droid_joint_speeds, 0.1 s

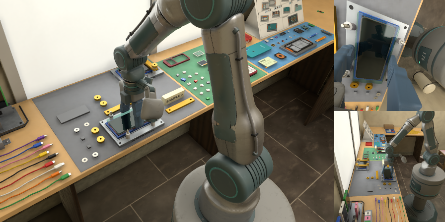R joints 19 17 124 1 48 -86, 396 -121 43, -15 7 -99, -90 40 16, 78. Torso joints 38. Base. Camera 22 474 760, 30 -67 -68, -88 -47 6

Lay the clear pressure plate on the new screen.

[0.01, 0.02, 0.00, 0.00, 0.01, -0.01, 0.02, 0.000, 0.000, 0.000, 0.00]
